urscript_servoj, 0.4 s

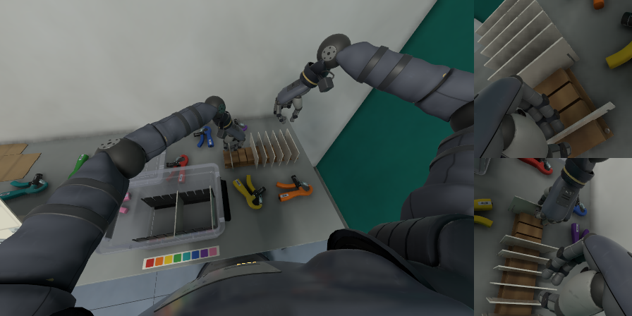R joints 98 64 -93 98 104 -72 -31, 516 -304 246, -8 -22 -97, 45 86 -24, 13, tips 15 33 124, 24 61 126, 6 61 125, -10 40 66, -21 39 59. L joints 74 -3 -86 51 90 -67 -45, 562 -104 78, 2 25 -97, 8 96 25, 10, tips 15 -21 125, 20 -45 120, 4 -46 118, -10 -40 66, -21 -39 59. Torso joints 680. Base. Camera 121 -18 622, 57 -14 -81, -24 -97 0
servoj([1.7037, 1.1184, -1.6223, 1.7118, 1.8143, -1.2602, -0.5358]) # right
rq_move(220) # right
set_thumb([0.015, 0.033, 0.124]) # right
set_index([0.024, 0.061, 0.126]) # right
set_middle([0.006, 0.061, 0.125]) # right
set_ring([-0.010, 0.040, 0.066]) # right
set_little([-0.021, 0.039, 0.059]) # right
servoj([1.2938, -0.0562, -1.5030, 0.8875, 1.5762, -1.1676, -0.7798]) # left
rq_move(228) # left
set_thumb([0.015, -0.021, 0.125]) # left
set_index([0.020, -0.045, 0.120]) # left
set_middle([0.004, -0.046, 0.118]) # left
set_ring([-0.010, -0.040, 0.066]) # left
set_little([-0.021, -0.039, 0.059]) # left
set_torso([0.680])
set_base([0.000, 0.000, 0.0000])

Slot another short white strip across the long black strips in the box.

set_thumb([0.016, 0.034, 0.125]) # right
set_ring([-0.010, 0.041, 0.066]) # right
set_little([-0.021, 0.039, 0.060]) # right
rq_move(249) # left
set_thumb([0.014, -0.031, 0.126]) # left
set_index([0.021, -0.046, 0.120]) # left
set_middle([0.005, -0.046, 0.118]) # left
set_little([-0.021, -0.039, 0.060]) # left
set_base([0.000, 0.000, -0.0001])
